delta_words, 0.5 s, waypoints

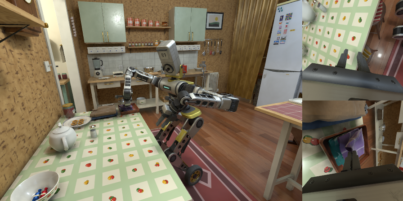R -244 440 1247, -20 73 65, -23 -68 69, 2. L 40 388 739, -58 80 18, 80 50 34, 29. Base. Camera 1268, -1 31 95, 100 4 0

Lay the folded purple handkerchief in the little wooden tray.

R left 5 up 19 away 8 tipaway 2 close 2 L right 0 B500500500
